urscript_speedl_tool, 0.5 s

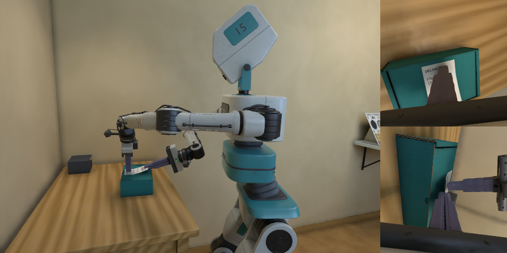R -200 372 1049, -94 33 -1, -33 -94 -8, 0. L -289 378 1036, -8 94 34, -22 -35 91, 0. Base. Camera 468, 0 16 99, 100 -2 0

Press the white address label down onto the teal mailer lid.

speedl(in_tool([0.000, 0.000, 0.000, 0.00, 0.00, 0.00]), a=5) # right
rq_move(227) # right
speedl(in_tool([0.000, -0.002, 0.005, 0.00, 0.00, 0.00]), a=5) # left
rq_move(255) # left
set_base([0.000, 0.000, 0.000])
